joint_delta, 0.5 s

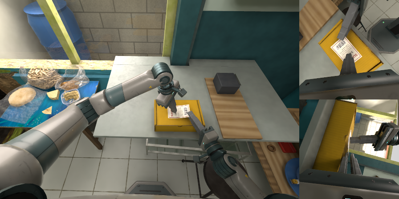R joints -21 33 -22 125 -41 -16 -34, 491 -191 95, 93 36 -12, 7 13 99, 11. L joints 50 8 -63 99 -124 94 132, 522 -112 89, -1 -31 -95, -84 51 -16, 0. Torso joints 837. Base. Head 2 53. Camera 126 1 704, 60 2 -80, 3 -100 0

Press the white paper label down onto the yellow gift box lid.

R421505549544481524509500 L498499499496499498498500 B500500500 E501499
